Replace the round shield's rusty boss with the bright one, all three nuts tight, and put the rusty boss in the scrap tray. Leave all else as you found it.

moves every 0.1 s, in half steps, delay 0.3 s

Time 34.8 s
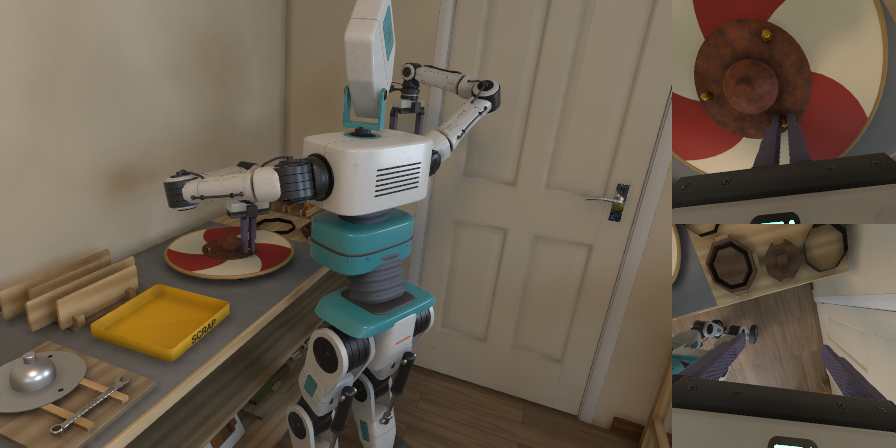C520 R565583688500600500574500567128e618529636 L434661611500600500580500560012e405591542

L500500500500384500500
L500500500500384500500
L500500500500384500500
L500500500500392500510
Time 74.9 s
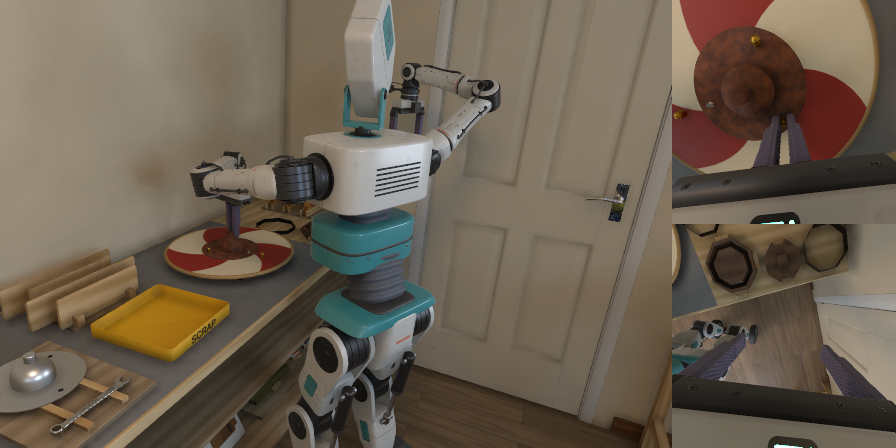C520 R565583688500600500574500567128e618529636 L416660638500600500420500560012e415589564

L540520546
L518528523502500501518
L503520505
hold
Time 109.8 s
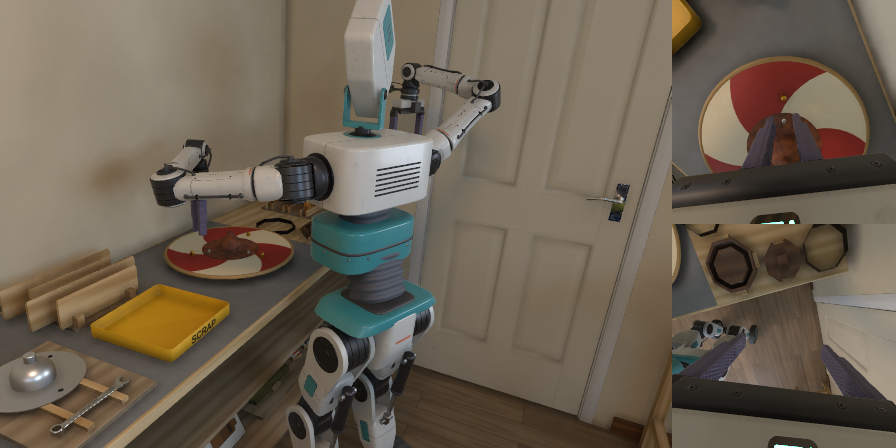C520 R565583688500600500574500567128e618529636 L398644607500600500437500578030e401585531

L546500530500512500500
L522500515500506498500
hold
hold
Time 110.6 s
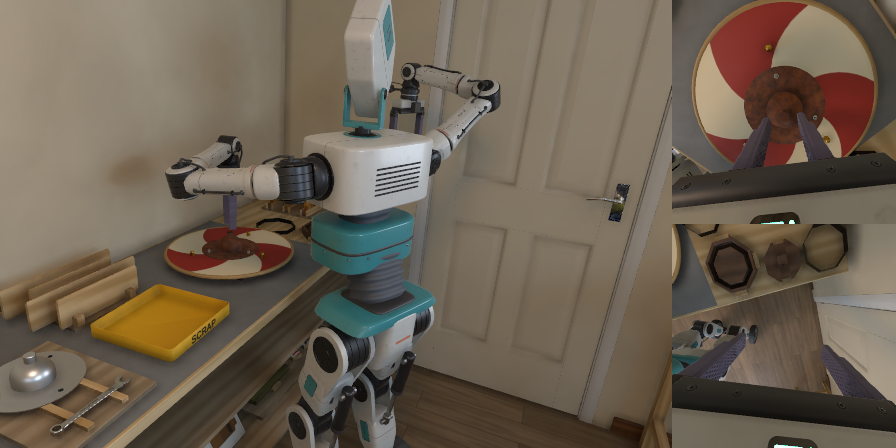C520 R565583688500600500574500567128e618529636 L417643619500600500454500589046e405585546

L498518500
L498534500
L500538500
L500532500
L500520500
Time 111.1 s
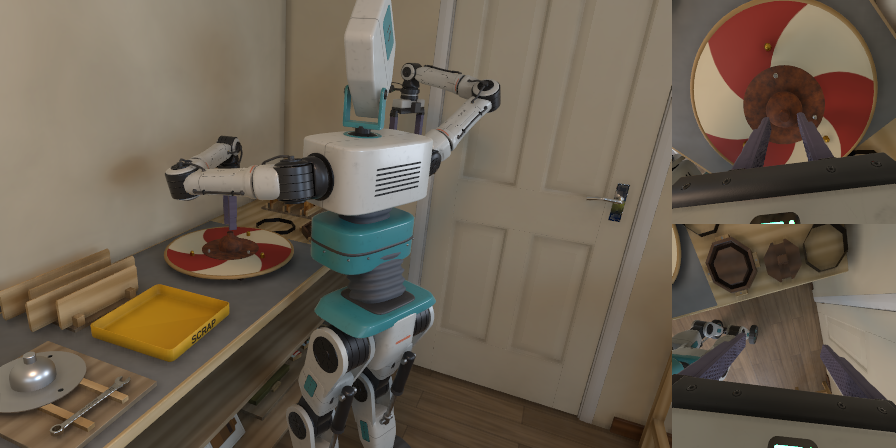C520 R565583688500600500574500567128e618529636 L417646619500600500454500589046e405587546

hold
hold
L500500500500500500460
L500500500500500500460
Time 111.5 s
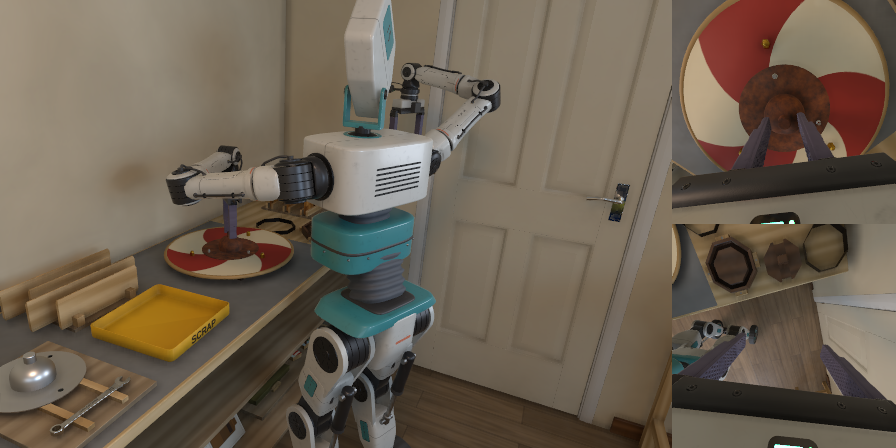C520 R565583688500600500574500567128e618529636 L417651620500600500454500589046e406589545

L500500500500500500460
hold
hold
L500500500500500500472
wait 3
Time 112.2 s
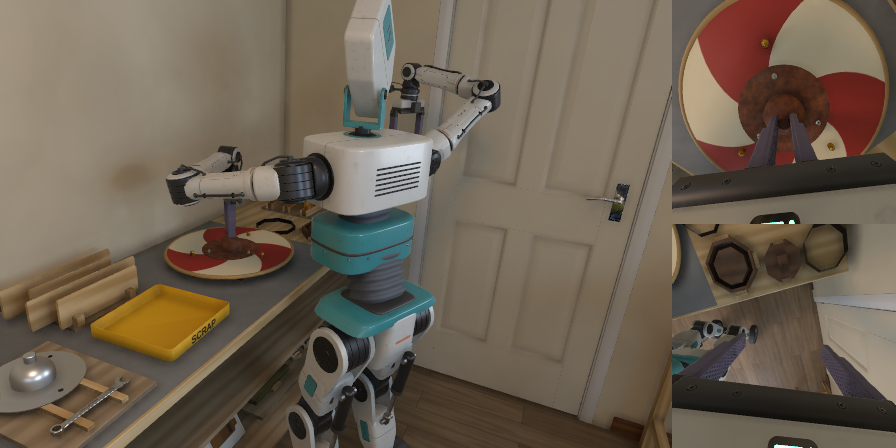C520 R565583688500600500574500567128e618529636 L417651620500600500454500589021e406589545

hold
L500486500
L500470500
L500446502
L501426498
L498408484
L491404463e485448471
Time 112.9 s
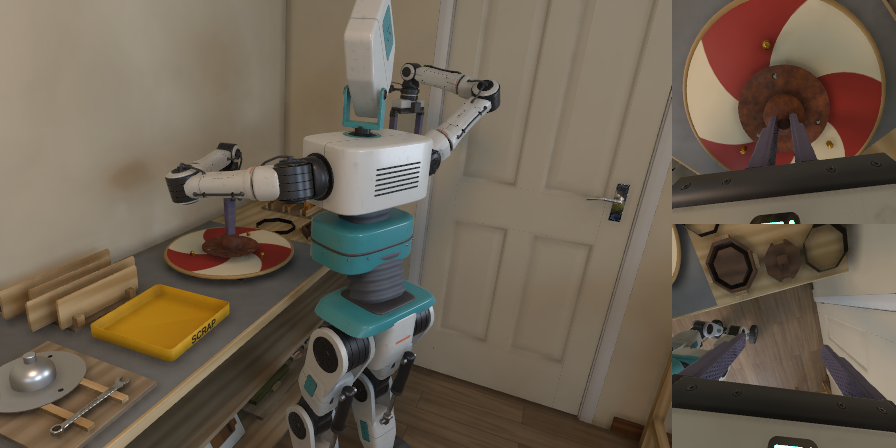C520 R565583688500600500574500567128e618529636 L417648619500600500454500589021e405588546

Re500500500 L485434430e476454434
L482470399e473474406
L480494381
L478494382
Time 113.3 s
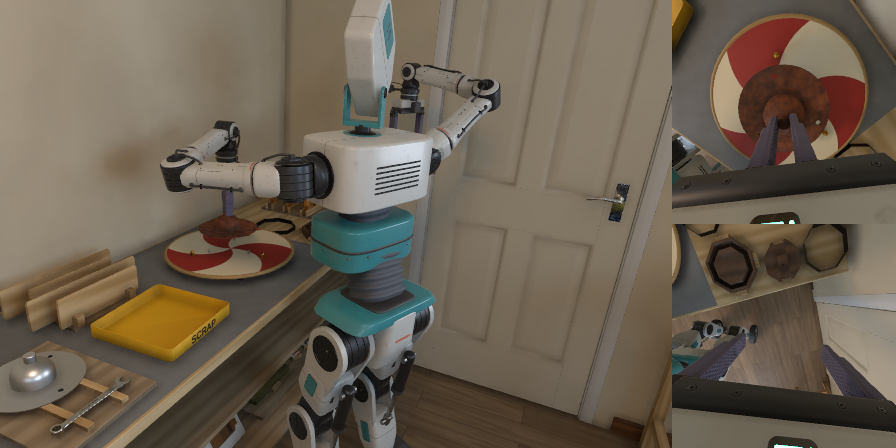C520 R565583689500600500574500567128e618528636 L416629614500600501454499589021e403579543

L480498381
L480498383
L478500382
L478500382
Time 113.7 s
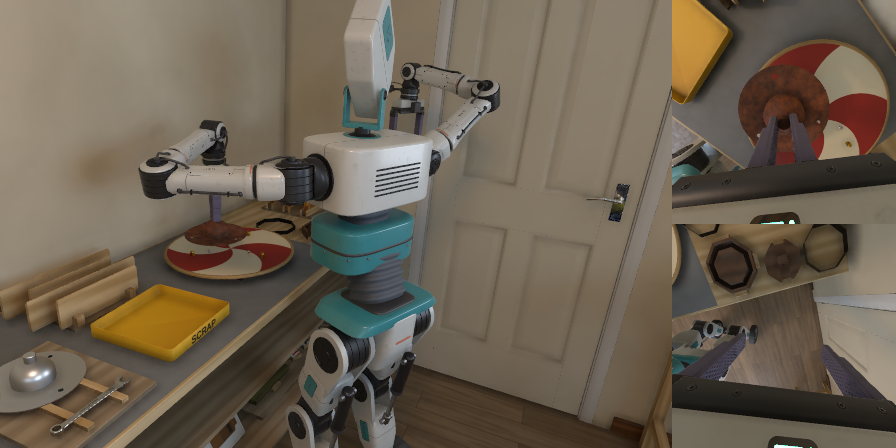C520 R565583688500600500574500567128e617529636 L411628586500600501454499589021e399576513

L478498382
L480498383
L480498383
L478498384
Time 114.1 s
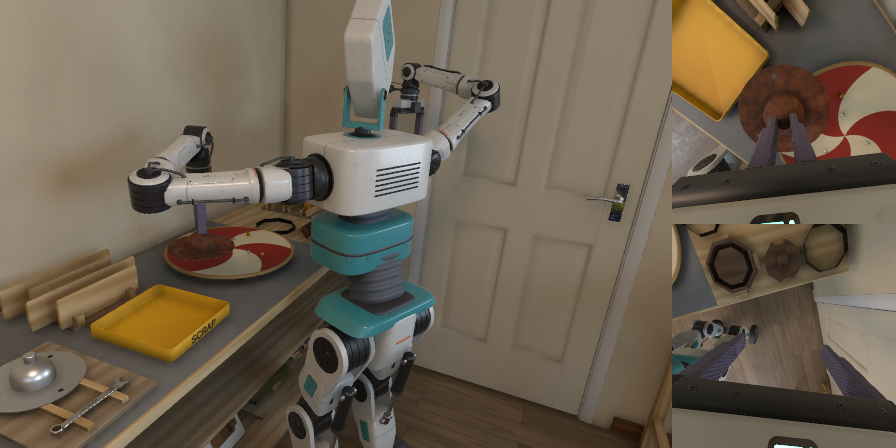C520 R565583688500600500574500567128e618529636 L407628560500600501454499589021e406575486

L478496384
L478498384
L480504383
L480514390
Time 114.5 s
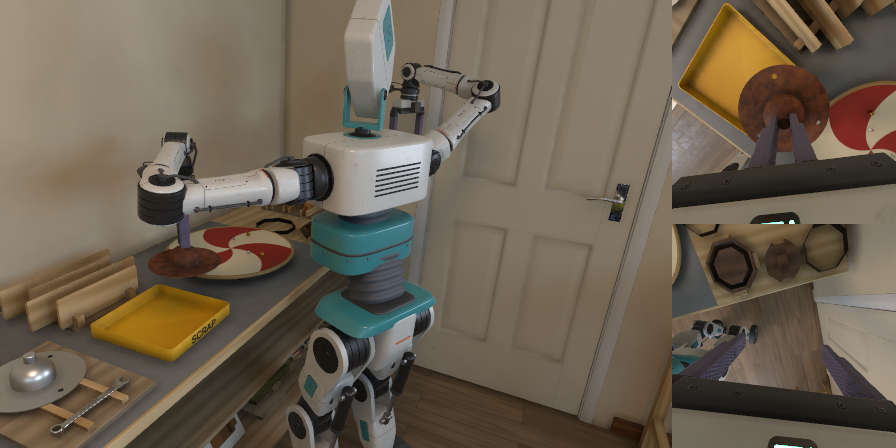C520 R565583688500600500574500567128e618529636 L403628538500600500454500589021e418572468

L485546421
L492574457e531498482
L498570482
L499546496
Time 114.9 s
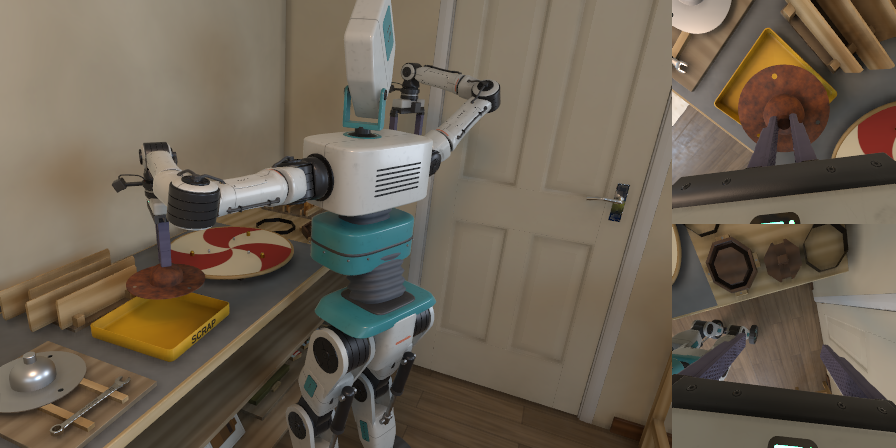C520 R565583688500600500574500567128e618529636 L399631514500600501454499589021e438568451

L500522500
hold
hold
hold
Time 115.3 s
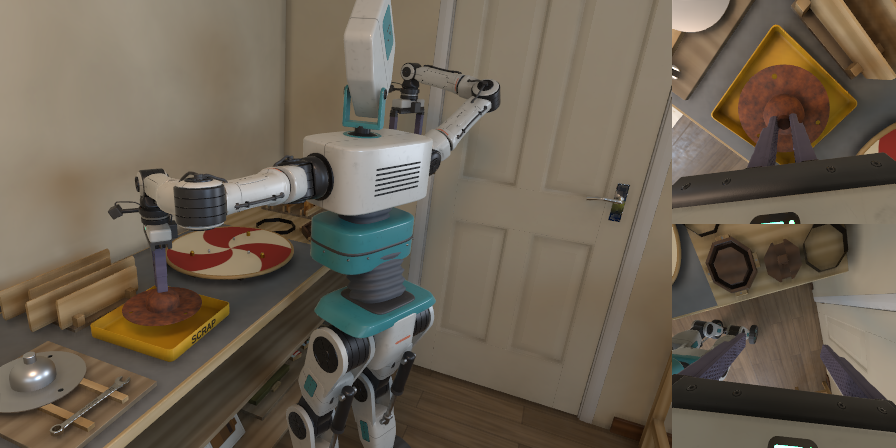C520 R565583688500600500574500567128e618529636 L398645510500600500454500589021e442567449

hold
hold
L500496502
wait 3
L500510500
L500528500
L500542500
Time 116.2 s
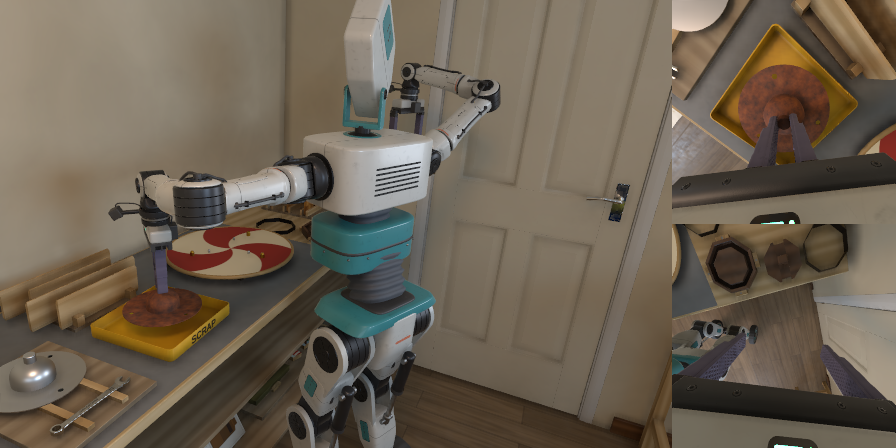C520 R565583688500600500574500567128e618529636 L398645510500600500454500589021e441567450

L500546500
L500538500
L500522500
L502508500
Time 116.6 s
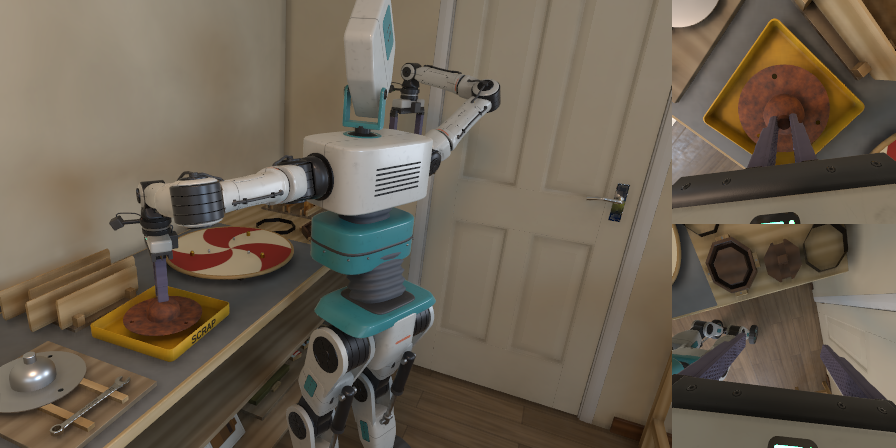C520 R565583688500600500574500567128e618529636 L398652510500600500454500589021e440567450

hold
hold
L500500500500500500525
hold
hold
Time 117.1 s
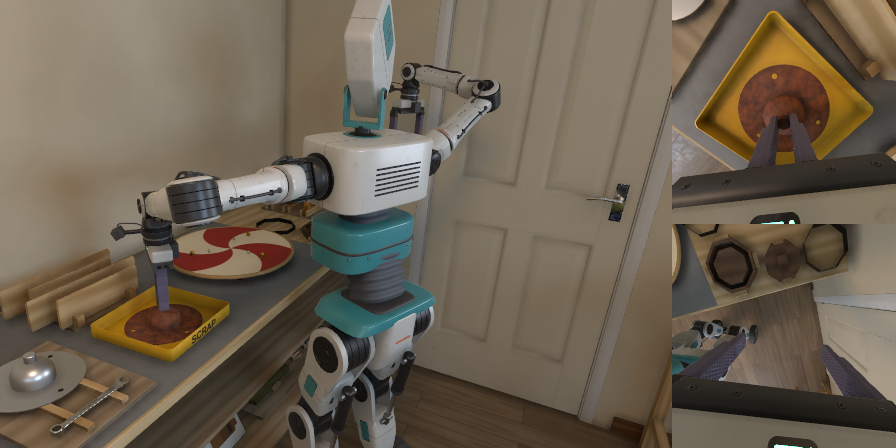C520 R565583688500600500574500567128e618529636 L398657510500600500454500589021e438566451

hold
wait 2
L500490500
L500472500500502500500
L497446495500504500500e515504492
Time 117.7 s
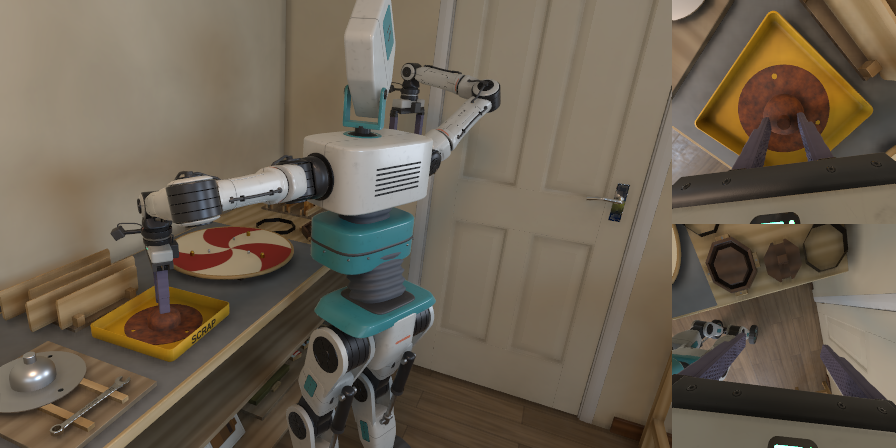C520 R565583688500600500574500567128e618529636 L398657510500600500454500589046e438566451

L492422485500506500500e522504489
L475426465500508500500e524498488
L453454433500510500500e526496488
L440482412500510498500e519498491
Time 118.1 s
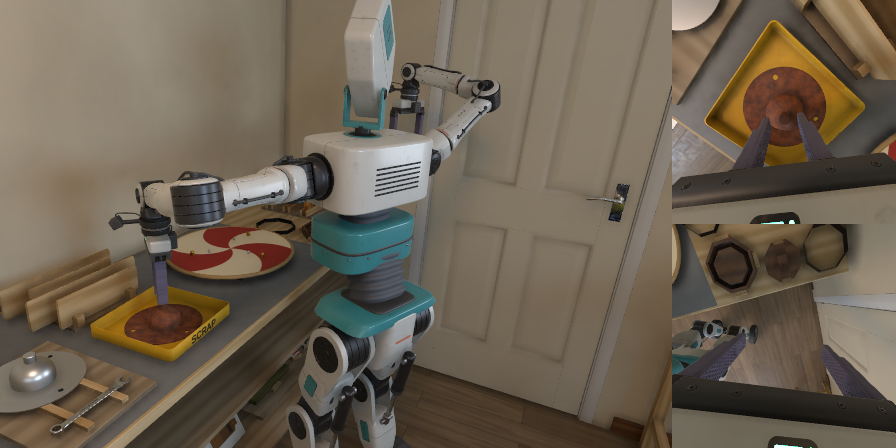C520 R565583688500600500574500567128e618529636 L397646509500600500457500590046e442567449

L434494405500508500500e511498495
L434500405498506500500e505502497
L436502404498508500500e496506501
L434502405498508500500
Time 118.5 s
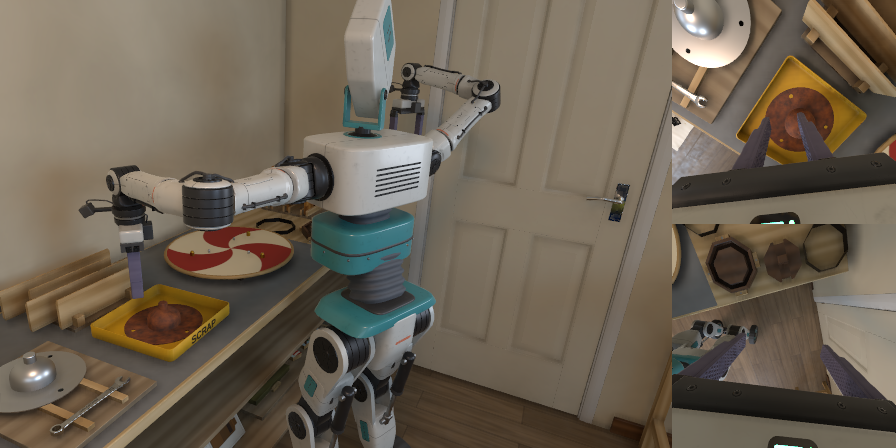C520 R565583688500600500574500567128e618529636 L385640492500600501463500593046e446566447

L432500403499508502500
L432500405499508502500
L434500405499508502500
L435504407498508500500e451518528
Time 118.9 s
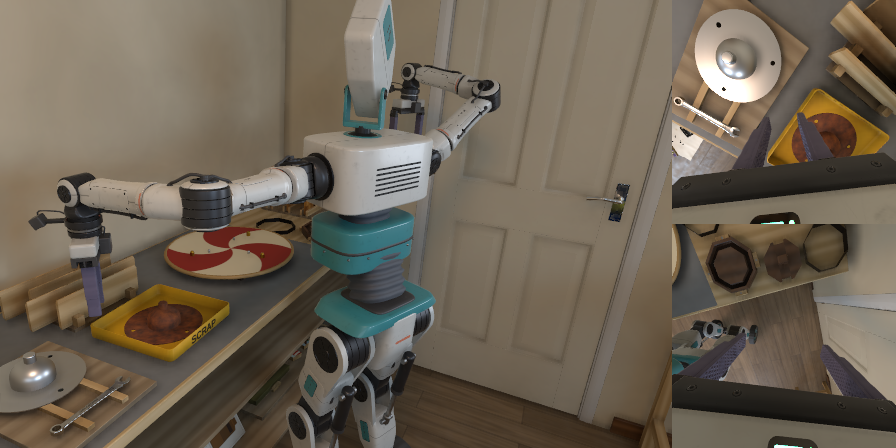C520 R565583688500600500574500567128e618529636 L371640471501600501468500595046e443567449

L437508410496506501500
L451516432497506503500
L472526461
L488526484
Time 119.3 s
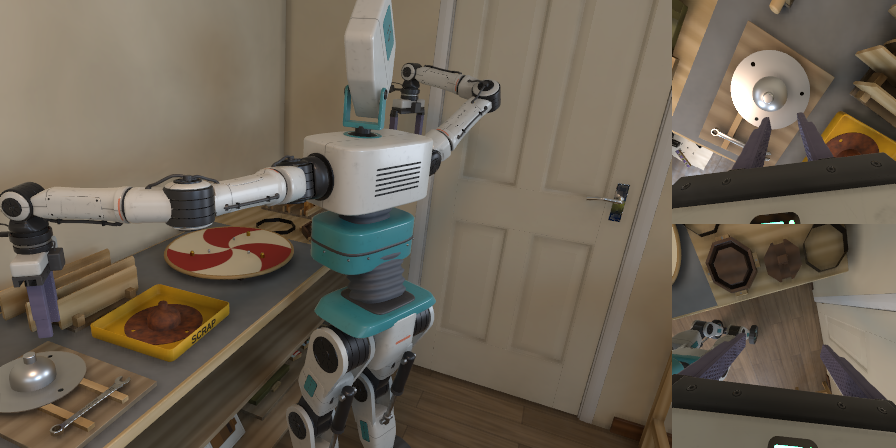C520 R565583688500600500574500567128e618529636 L359640453501600501473499596046e435569453

hold
hold
hold
L499518504
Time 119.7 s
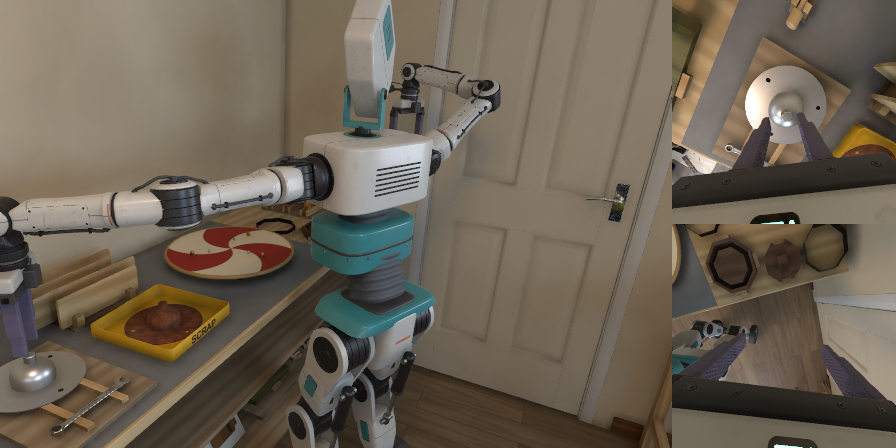C520 R565583688500600500574500567128e618529636 L354644445500600500475500597046e428571458

L500534508
L499540506
L500536502
L500520500
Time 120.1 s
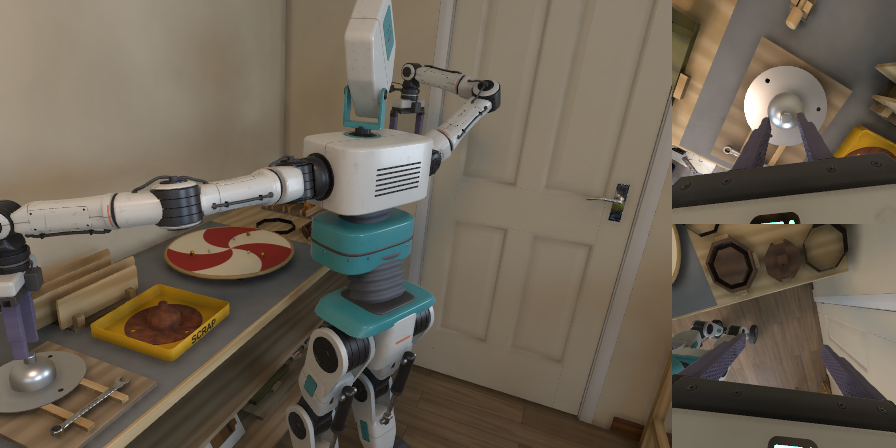C520 R565583688500600500574500567128e618529636 L354647446500600500475500597046e428571458

L500506500
hold
L500500500500500500460
L500500500500500500460
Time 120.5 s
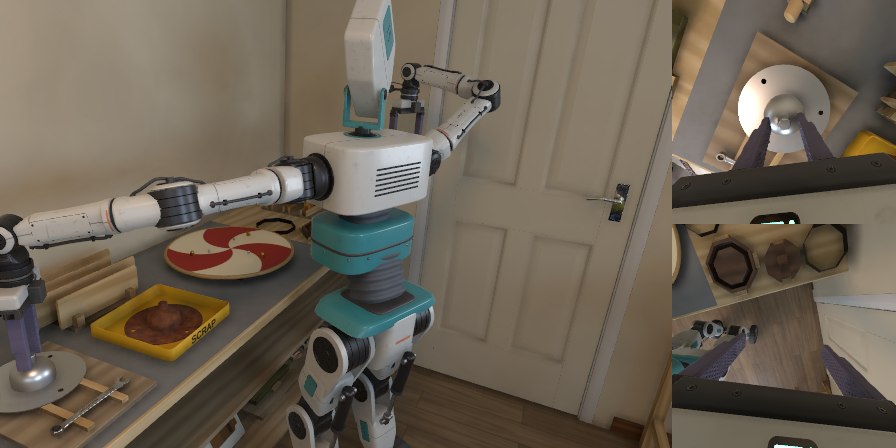C520 R565583688500600500574500567128e618529636 L354653447500600500475500597046e427572459

L500500500500500500460
hold
L500498498500500500465
hold
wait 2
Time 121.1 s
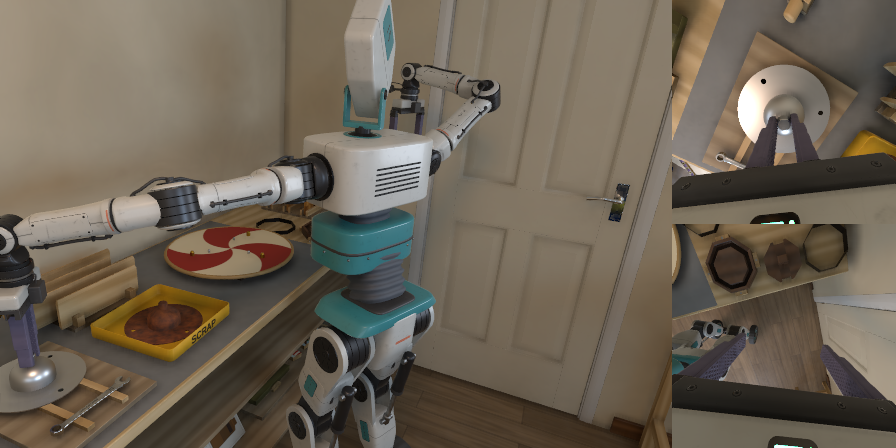C520 R565583688500600500574500567128e618529636 L354653447500600500475500597021e427572459

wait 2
L500476500
L500448502
L503414505
L506390515500502500500
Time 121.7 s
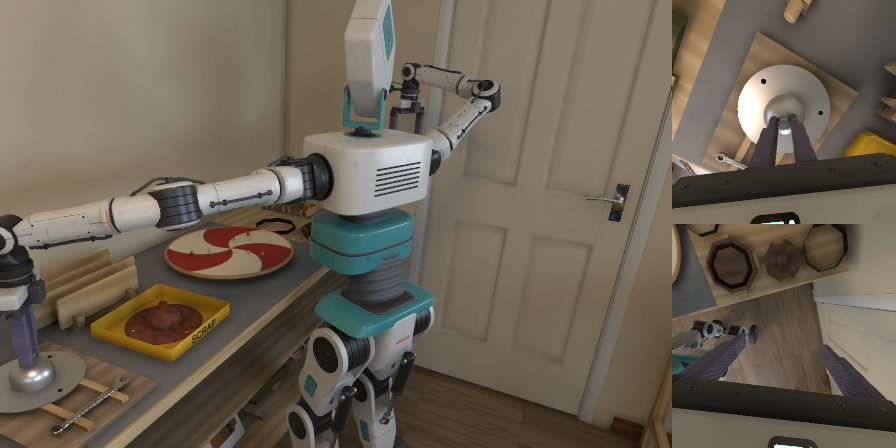C520 R565583688500600500574500567128e618529636 L354653446500600500475500597021e427572459

L518406549e523492484
L533440585e531500476
L541470610502502500500e532500478
L543490619
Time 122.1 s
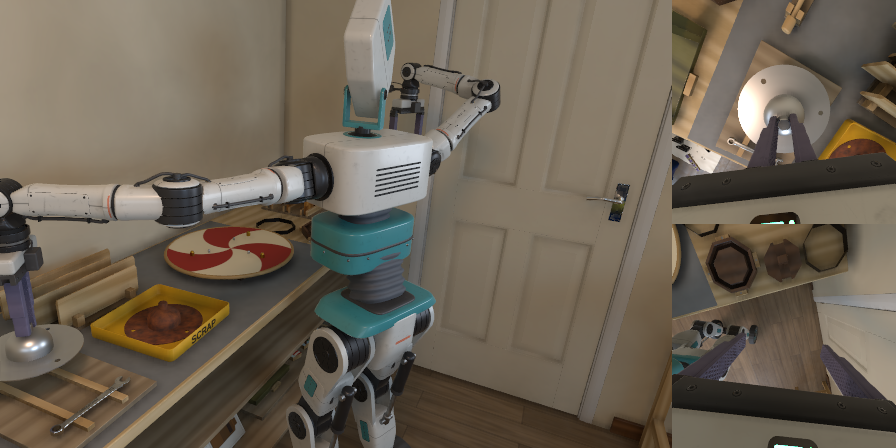C520 R565583688500600500574500567128e617529636 L356632451500600499476501597021e431569456

L546500623
L546498625502502500500
L546498625
L546500625e480508513
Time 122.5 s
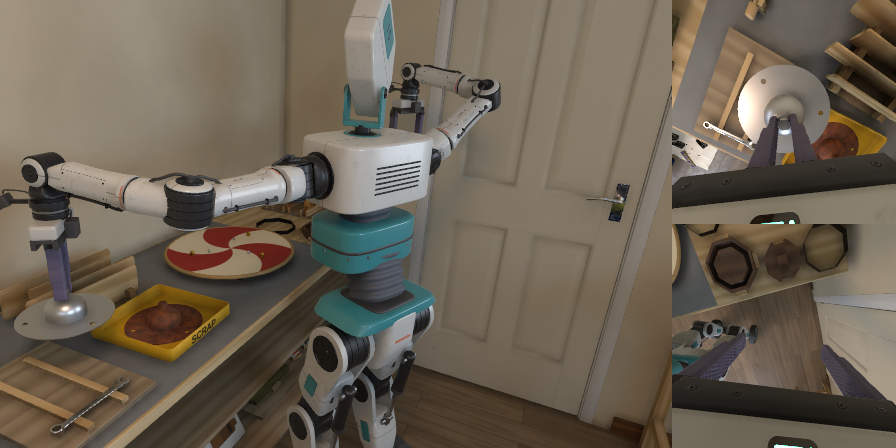C520 R565583688500600500574500567128e618528636 L363629472500600499476501597021e435568453

L546500625501502498500e466514522
L546498625
L546496623502502500500
L548498622502502500500
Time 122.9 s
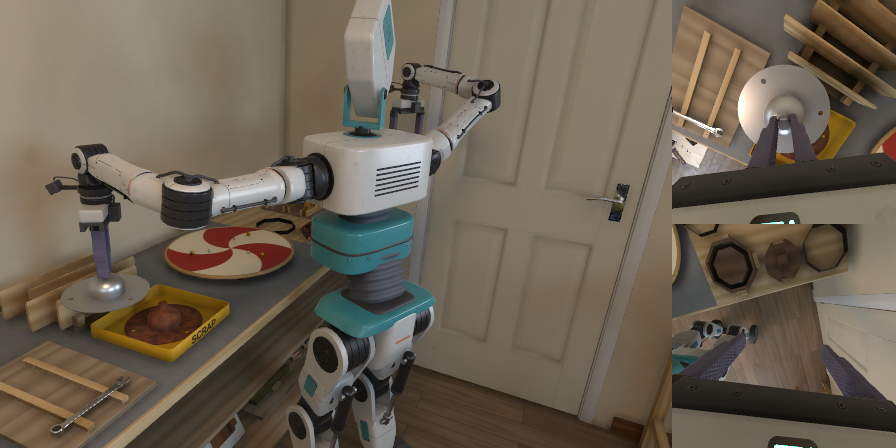C520 R565583688500600500574500567128e618529636 L374629502500600499478501597021e432569455

L546498623
L545498621501502498500
L545496621
L545496621502502500500
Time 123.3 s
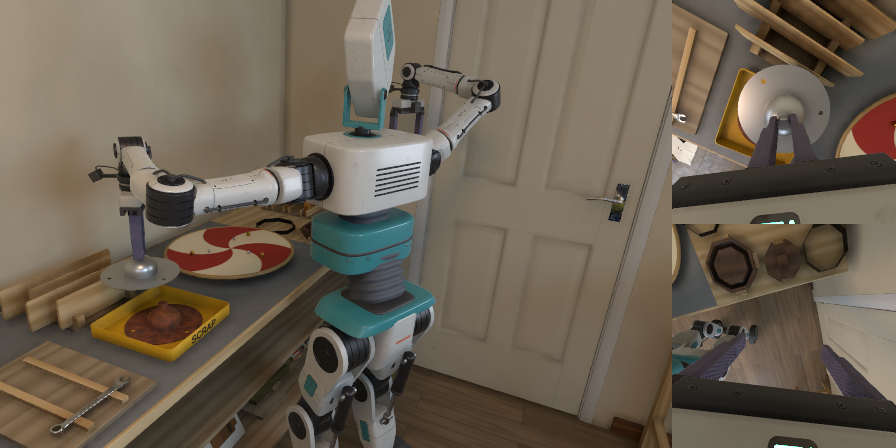C520 R565583688500600500574500567128e618529636 L383629525499600499479501598021e424571461

L545496619
L545498619500502500500e449512605
L545498619e457506611
L543496621502502500500
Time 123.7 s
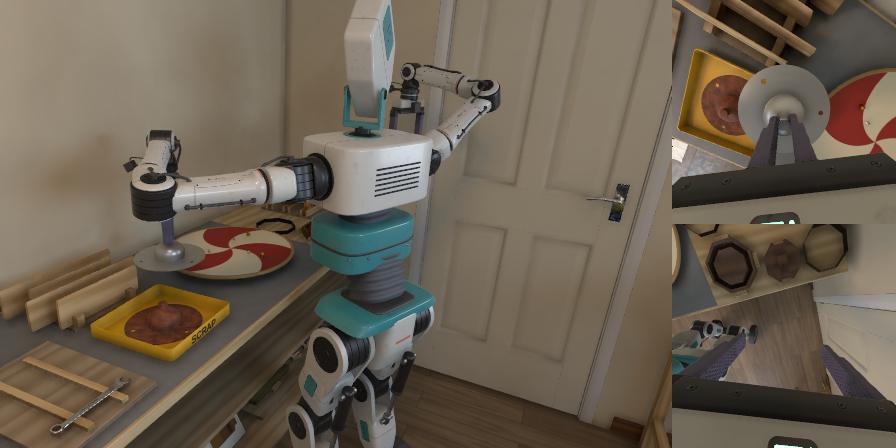C520 R565583688500600500574500567128e618529636 L393629555500600499480501598021e408576483

L545496619
L545496619
L545496619
L545496621502502500500
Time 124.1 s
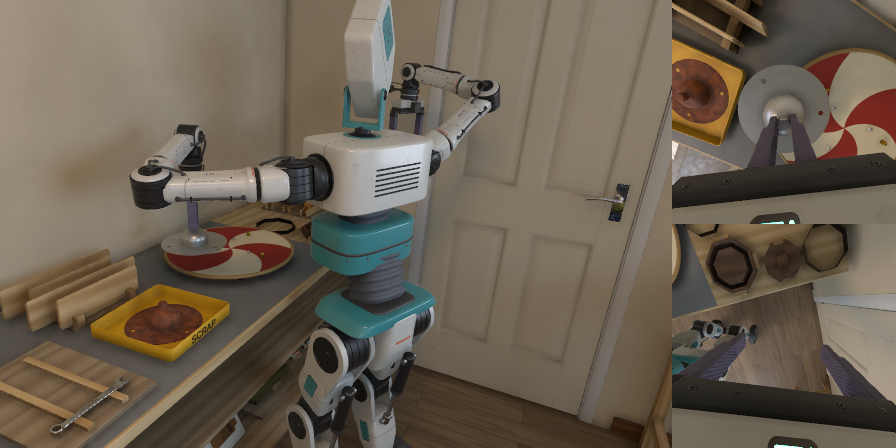C520 R565583688500600500574500567128e617529636 L403629581500600499481501598021e400577508

L545502619
L543514611502502501500
L530550581
L517582547
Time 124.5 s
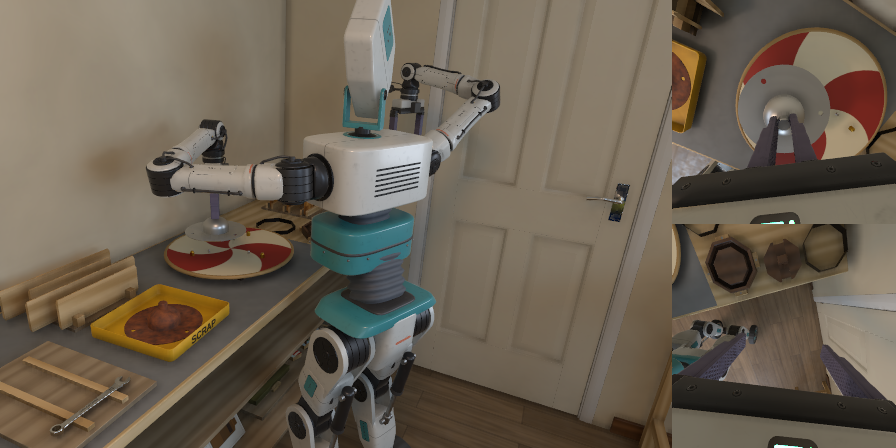C520 R565583688500600500574500567128e617529636 L411629604501600499482501598021e400578529

L504582518
L499556502
L500526498500502500500
L500506498
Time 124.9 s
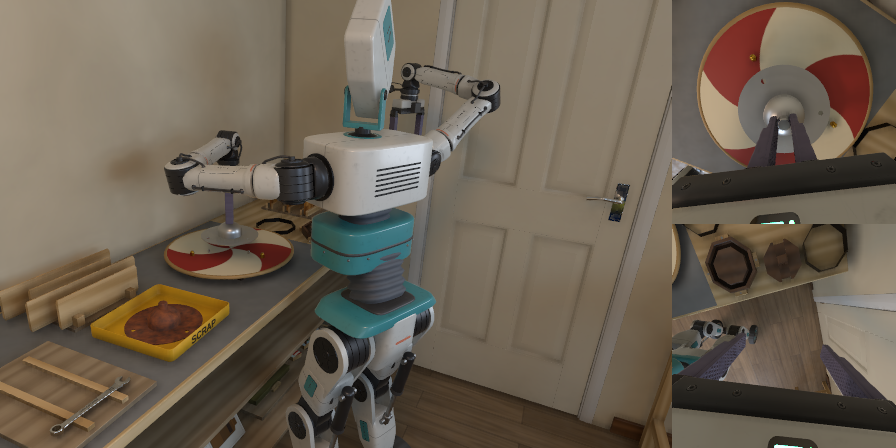C520 R565583689500600500574500567128e617529636 L417644620500600500482500598021e405584546

hold
hold
hold
hold
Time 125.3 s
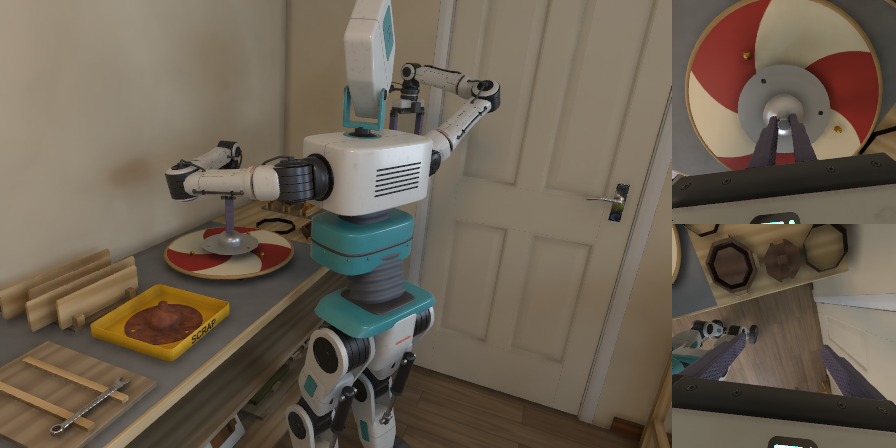C520 R565583688500600500574500567128e618529636 L417648620500600500483500599021e405586546

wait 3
L501500498
L504502499
L502504500
L502504500
L500506500
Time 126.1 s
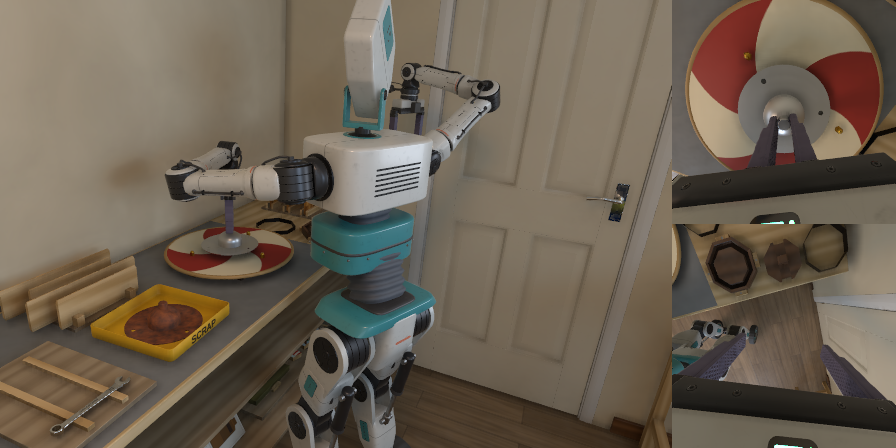C520 R565583688500600500574500567128e618529636 L417648619500600500483500599021e405586546

L500506500
L500506500
L502508500
L500508500
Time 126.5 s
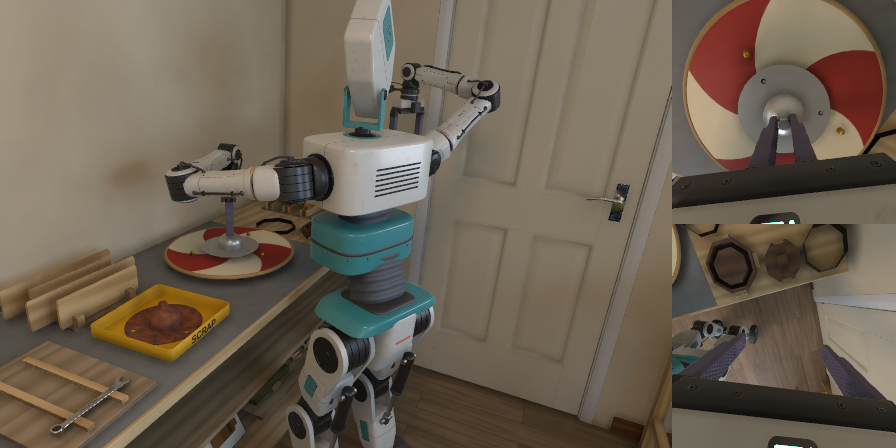C520 R565583688500600500574500567128e618529636 L417650619500600500483500599021e405587545

L500506500
hold
hold
L500496500
